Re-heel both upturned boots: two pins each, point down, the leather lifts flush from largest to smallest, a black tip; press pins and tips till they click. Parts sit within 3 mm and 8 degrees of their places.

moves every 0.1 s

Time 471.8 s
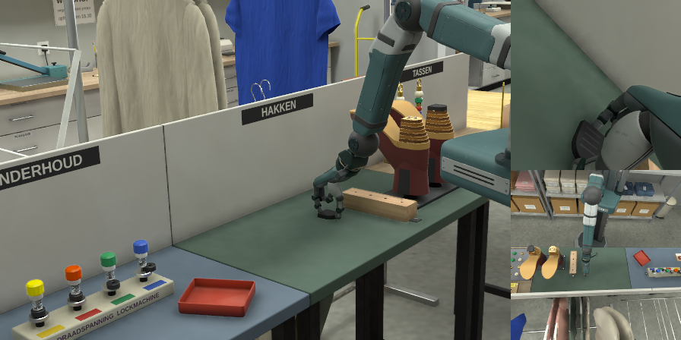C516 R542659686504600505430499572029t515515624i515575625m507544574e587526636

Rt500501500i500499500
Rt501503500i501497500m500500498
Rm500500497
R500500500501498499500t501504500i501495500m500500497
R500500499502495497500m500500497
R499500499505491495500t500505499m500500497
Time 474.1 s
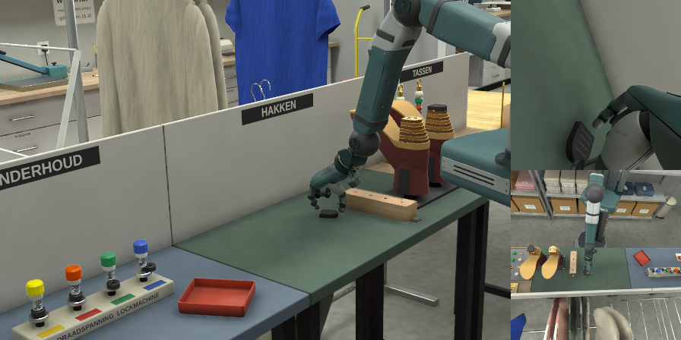C516 R542655686514595529410499544037t515510624i515581626m507543569e586524634

R501499504484521509500t500497500i500505500m500500504
R501500504485523510500m500500504
R501499503486524511500
R502500502487524512500
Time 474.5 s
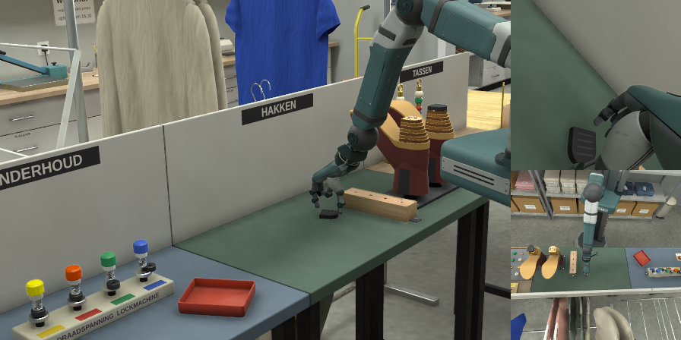C516 R542655686504600504431500572040t515509624i515584626m507543574e587523635

R502500502489524513500
R503500502490524514500
R503500502491524515500
R503500501492523516500
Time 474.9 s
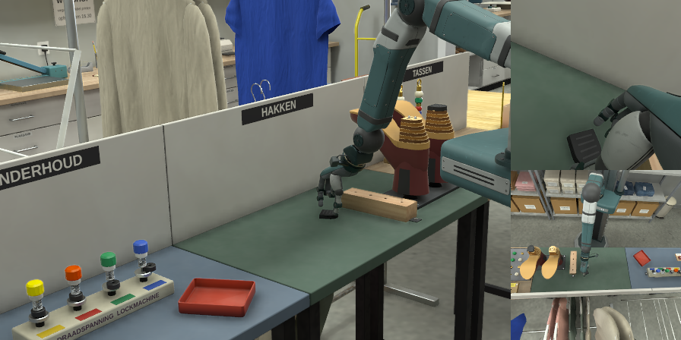C516 R542655686481598492461500592040t515509624i515584626m507543574e589524636

R503501501494523518500
R503501500495522519500
R503501500496521520500
R504502500498519521500
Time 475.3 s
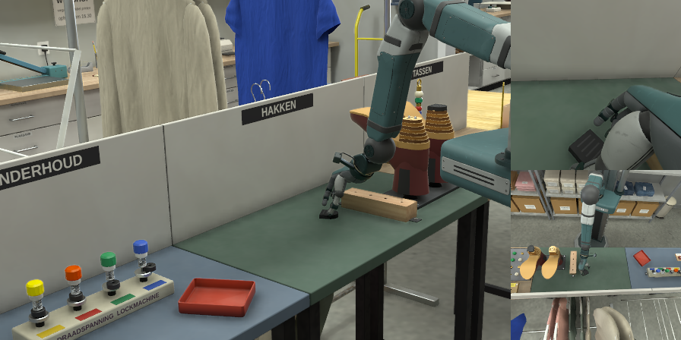C516 R542655687452588496492500600040t515509624i515584626m507543574e589526638

R503502499499516520500
R502502499500512517500
R502502499500507511500
R501501500500504506500
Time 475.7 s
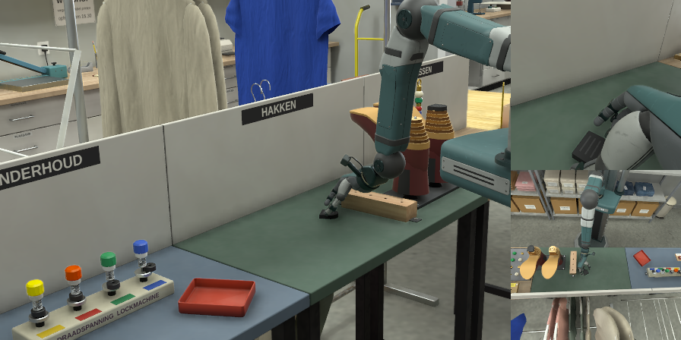C516 R542655686434575505508501600040t515509624i515584626m507543574e589531639

R501500500500502503500
hold
hold
hold
R500504501t500506500i500496500
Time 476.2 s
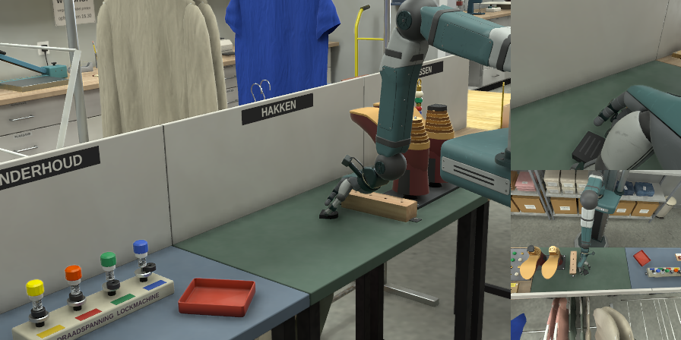C516 R542655686433574506509501600040t515509624i515584626m507543574e589532640

R501509502
R501510502i500495500
R501508501t500504500i500495500
Rt500503500i500495500
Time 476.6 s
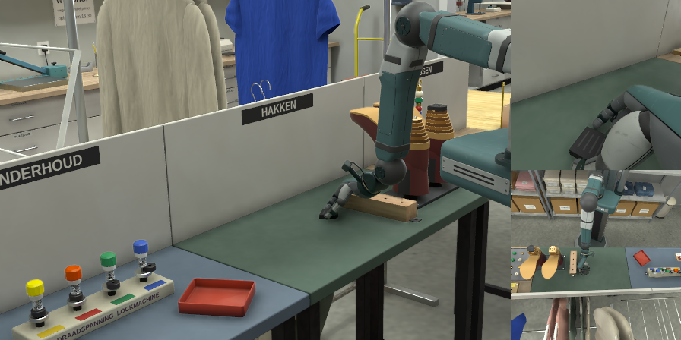C516 R542659687433574506509500600031t515515624i515579626m507543574e588535641

Rt500503500i500495500
Rt500503500i500494500
R500501500t500504500i500494500
Rt500499500i500499500
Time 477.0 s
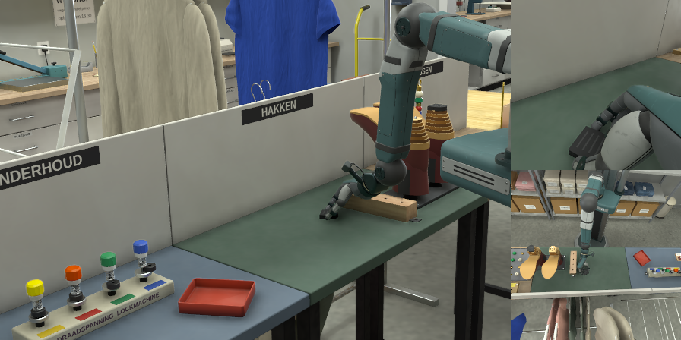C516 R542659687433574506509500600026t515517624i515573626m507543574e588536641

Rt500503500i500496499
R500501500500500500500t501506499i501493498m500500497
hold
R500500500t500508499i501494499m500500497
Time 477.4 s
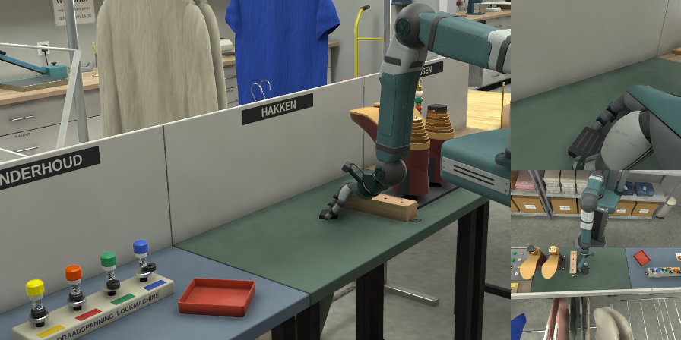C516 R542659687433574506509500600025t516517624i515572625m507544572e588536641

Rt499507499m500500497
R501499500m500500497
R501497500m500500497
R501488500
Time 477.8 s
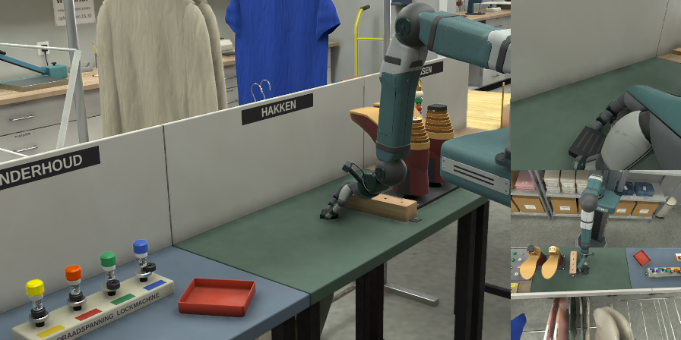C516 R543658687433574506509500600025t514518624i515572625m507544568e588535641

R502476501t501506499m500500497
R510462505500502500500
R520452508500504500500
R527447511500506500500t501506500m500501498
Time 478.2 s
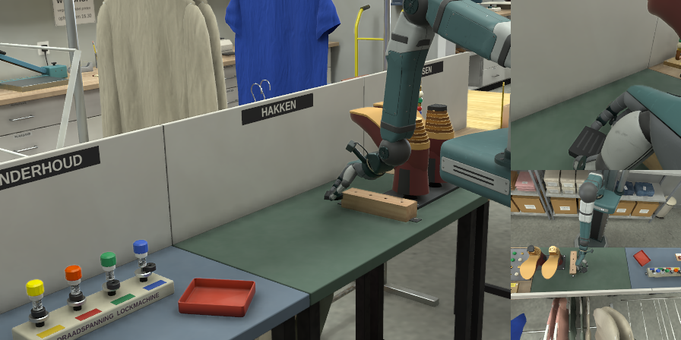C516 R547643689433574508512500599025t515518624i515572625m507544566e593521638

R531446513500507500500
R532446513500507500500
R532446513500507500500
R533446514500507500500
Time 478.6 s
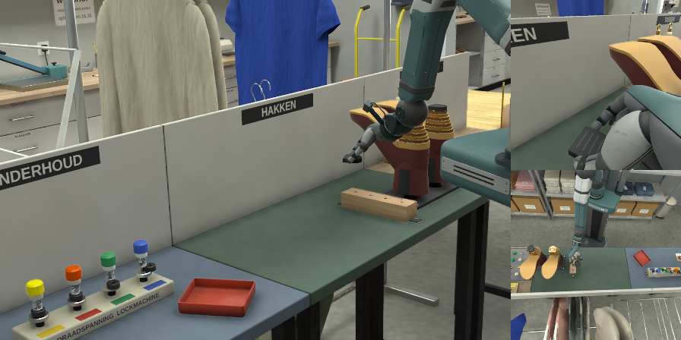C516 R561620695434574515522500597025t515518624i515572625m507545564e606501631

R533446515500507500500
R535448515500508500500
R538452516500508500500
R546467519500510500500
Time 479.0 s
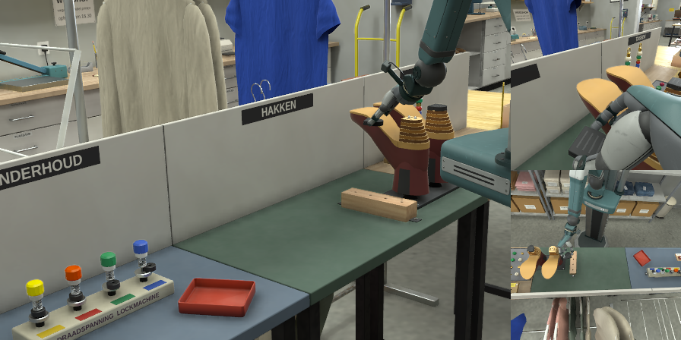C516 R574600700436574522532500595025t515518624i515572625m507545564e620486618

R553482523500512500500
R554492524500512500500t501506499m500500501
R549498522500510499500
R533507514500507499500
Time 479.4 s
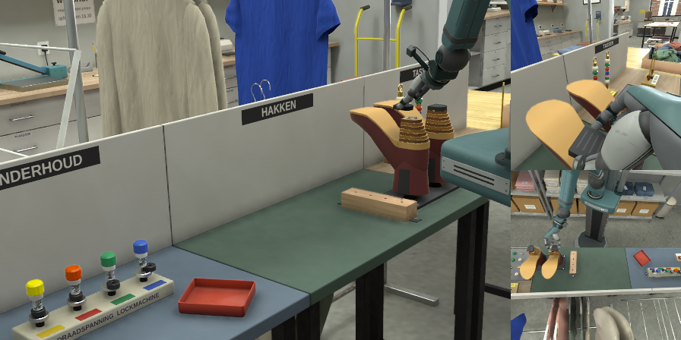C516 R598592711441574533549500587025t515518624i515572625m507545565e628484617

R516514506
R506511502i500495499
Rt501504500i500497500m500500501
hold
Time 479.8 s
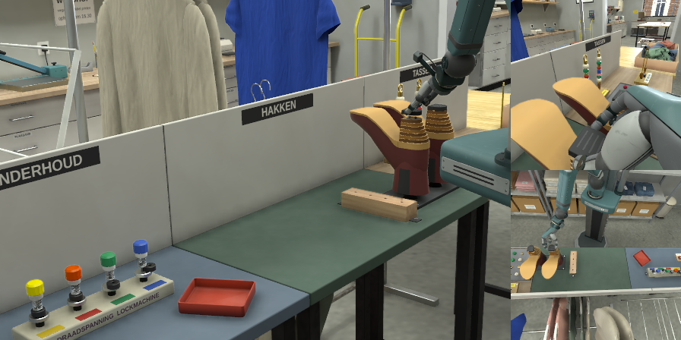C516 R602596712443574534551500586025t515518624i515573625m507545565e629486620

Ri500496500m500499502
hold
R500500501499501501500
R500501501498502502500
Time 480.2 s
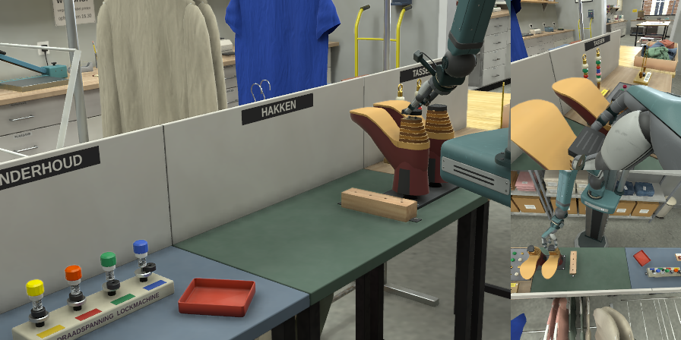C516 R602596712442574534552501585025t516518625i515573626m507544567e629486620

R501502502496503503500
R501503502495503503500
R500504501497503502500
R500505500498502502500
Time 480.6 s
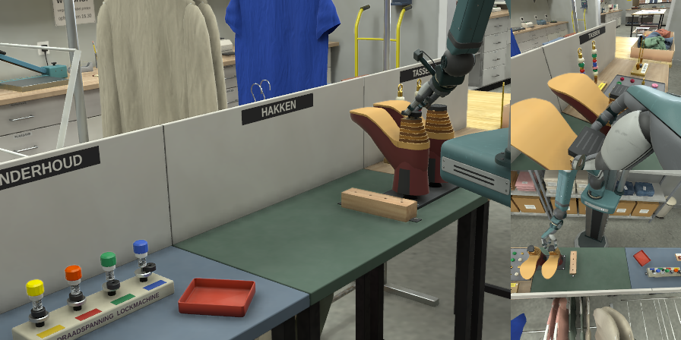C516 R602598713440573533555508583025t516518625i515573626m507544567e628486621

R500506500t500503499m500500501
R500506500500500500500
R500504500
Rt499505499
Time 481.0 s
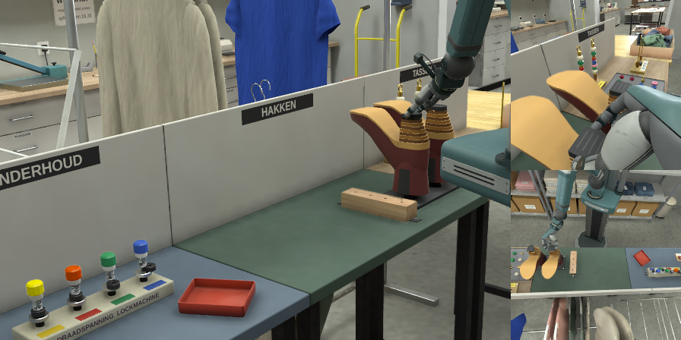C516 R602600713440573533556508583026t516517624i515571625m507544568e628487623

hold
Rt499507499
Rt500505500m500500499
R500500501t500502500i500499500m500500499
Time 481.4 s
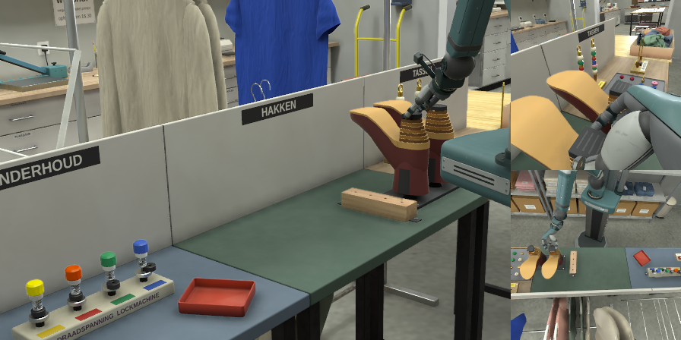C516 R602600713440573533556508583026t515517624i515571626m507544568e628487623

R500497501t500499500i500501500m500500501
R500491500t500497500i500504500m500500501
R500486500t500497500
R500489500
